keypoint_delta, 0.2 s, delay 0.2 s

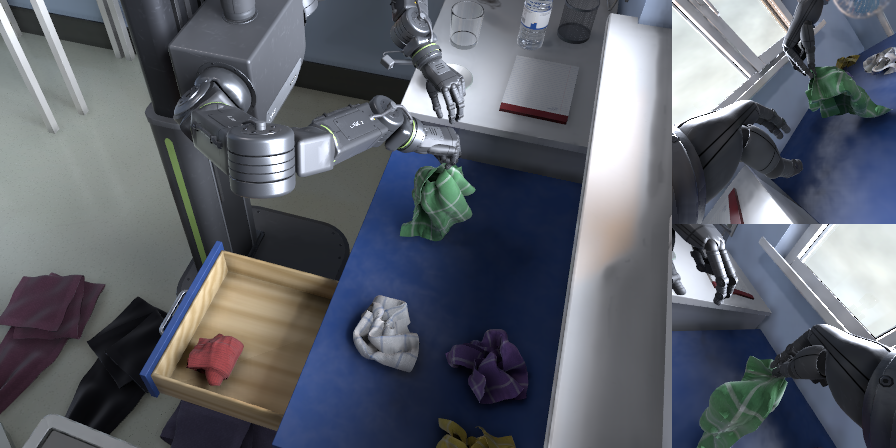R 186 913 910, 27 96 5, 94 -27 19, 0, tips 14 37 105, 21 41 105, 5 40 106, -9 36 47, -18 35 43. L 208 939 1075, 22 90 -38, -45 44 77, 40, tips 13 -13 105, 20 -65 106, 5 -65 105, -8 -34 56, -18 -33 50. Base. Camera 1217, -2 77 64, 100 3 0

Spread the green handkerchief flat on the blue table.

R524548470496501500496502500t508548464i491478486m496476481r500499500l501499501 L501498500494503510500502502t500500500i500500500m500499500r500500500l500500500 B500500500
